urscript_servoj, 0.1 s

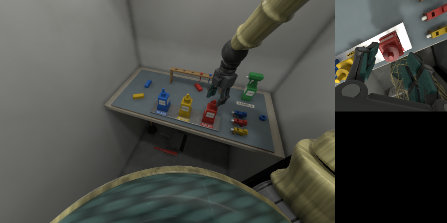R joints 163 12 -12 131 -15 -31 73, 528 -357 199, 0 0 -100, -96 -26 0, 58. Torso joints 658. Camera 125 -18 643, 63 -14 -76, -22 -97 0
servoj([2.8524, 0.2146, -0.2079, 2.2799, -0.2671, -0.5488, 1.2700])
rq_move(124)
set_torso([0.658])

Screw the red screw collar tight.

servoj([2.8059, 0.2020, -0.2128, 2.2883, -0.2560, -0.4953, 1.2906])
